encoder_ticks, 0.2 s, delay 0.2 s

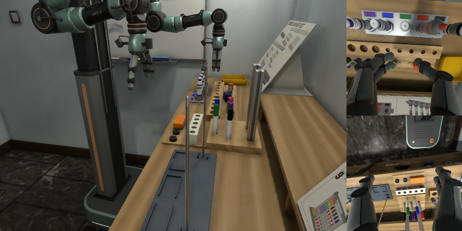R joints -32 2 134 1 -103 -89, 243 -241 998, 0 0 -100, 0 100 0, 126, tips 0 -75 146, 12 74 147, -12 74 147. L joints 3 1 97 2 -99 -85, 430 244 947, -1 -1 -100, -8 100 -1, 44, tips 0 31 146, 12 -30 147, -12 -30 147. Torso joints 930. Base. Camera 582 -932 1201, -29 87 -41, 95 31 -2
1689,2067,3578,2063,876,1037,126,0,-75,146,12,74,147,-12,74,147,2077,2064,3147,2068,916,1081,44,0,31,146,12,-30,147,-12,-30,147,930,0,0,2048

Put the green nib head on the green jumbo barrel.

1690,2066,3578,2063,876,1037,126,0,-75,146,12,74,147,-12,74,147,2170,2014,2982,2015,989,1626,44,0,31,146,12,-31,147,-12,-31,147,930,0,0,2048
